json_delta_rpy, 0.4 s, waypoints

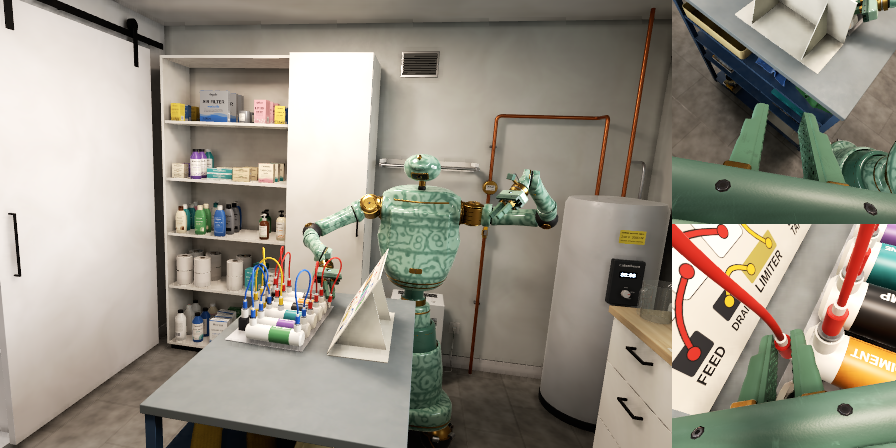R 568 -321 75, 75 33 -58, 50 -85 16, 14. L 411 287 416, 42 -62 -67, -86 -51 -7, 29. Base. Camera 2142 -1 642, -97 -19 -17, -20 98 4

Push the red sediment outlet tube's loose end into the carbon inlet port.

{"right": {"position": {"x": -11.4, "y": -18.9, "z": 34.6}, "rotation": {"roll": -2.3, "pitch": 3.7, "yaw": 6.8}, "grip": 0.00}, "left": {"position": {"x": 0.0, "y": -0.1, "z": 0.0}}}
